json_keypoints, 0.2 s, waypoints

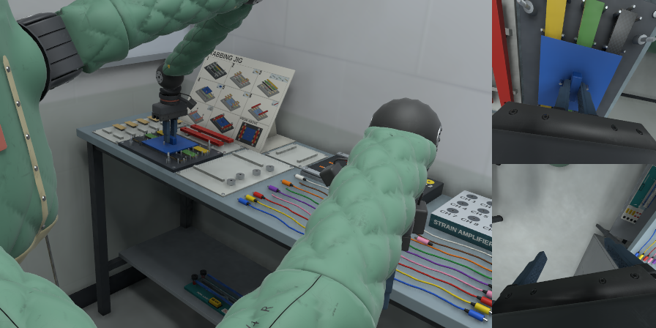R 721 -6 1072, 0 0 -100, 0 100 0, 110. L 109 930 866, 0 0 -100, -54 -84 0, 15. Base. Camera 636 -672 1500, -15 91 -39, 98 19 5
{"right": {"points": [721.3, -6.3, 1192.3, 721.1, -71.3, 1072.3, 721.1, 58.7, 1072.3]}, "left": {"points": [108.8, 929.6, 986.4, 99.0, 914.7, 866.4, 118.3, 944.5, 866.4]}, "base": [0.0, 0.0, 0.000]}

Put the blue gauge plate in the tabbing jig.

{"right": {"points": [721.1, -6.7, 1192.4, 721.0, -71.6, 1072.3, 721.0, 58.4, 1072.4]}, "left": {"points": [108.4, 929.2, 986.1, 96.9, 911.8, 866.0, 120.5, 947.1, 866.1]}, "base": [0.0, -0.1, 0.000]}
